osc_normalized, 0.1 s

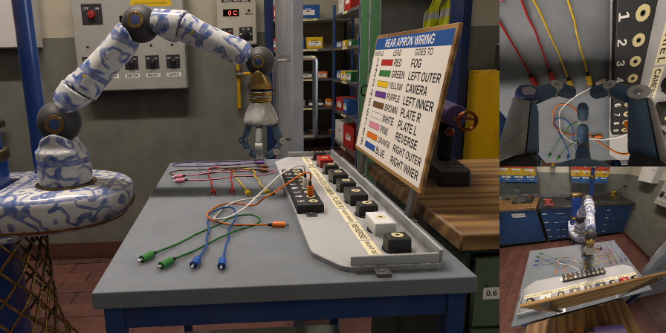R 593 -48 944, -1 1 -100, 78 -63 -1, 24, tips 0 -20 133, 18 10 132, -18 10 133. Base. Camera 518 -1267 1203, 3 97 -22, 100 -4 -3

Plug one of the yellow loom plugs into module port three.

[0.016, -0.047, -0.069, 0.004, 0.005, -0.055, 0.66, 0.000, 0.000, 0.000, 0.000, 0.000, 0.000, 0.000, 0.000, 0.000, 0.000, 0.000, 0.000]
